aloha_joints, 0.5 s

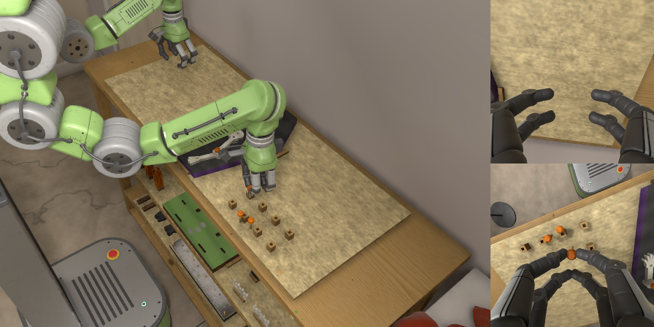R joints 29 -14 55 73 116 153 16, 423 -390 107, 0 0 -100, 33 94 0, 9, tips 19 -13 146, 18 12 146, -18 4 146, -18 -7 146. L joints -3 4 43 64 122 145 43, 541 176 102, 1 0 -100, -14 99 0, 50, tips 18 33 132, 18 -33 132, -18 -33 132, -18 33 132. Torso joints 793. Base. Camera -20 -911 893, 42 55 -72, 80 -60 2
[-0.045, 0.072, 0.757, 1.122, 2.134, 2.531, 0.745, 0.39, 0.018, 0.033, 0.132, 0.018, -0.033, 0.132, -0.018, -0.033, 0.132, -0.018, 0.033, 0.132, 0.512, -0.243, 0.968, 1.279, 2.023, 2.663, 0.283, 0.07, 0.019, -0.013, 0.146, 0.018, 0.012, 0.146, -0.018, 0.004, 0.146, -0.018, -0.007, 0.146, 0.793, 0.000, 0.000, 0.000]

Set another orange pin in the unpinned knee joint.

[-0.044, 0.073, 0.756, 1.122, 2.136, 2.531, 0.745, 0.40, 0.018, 0.032, 0.132, 0.018, -0.033, 0.132, -0.018, -0.033, 0.131, -0.018, 0.033, 0.132, 0.191, -0.334, 0.975, 1.396, 1.932, 2.773, 0.510, 0.00, 0.019, 0.000, 0.141, 0.018, -0.006, 0.137, -0.018, -0.015, 0.136, -0.018, 0.012, 0.136, 0.793, 0.000, 0.000, 0.000]
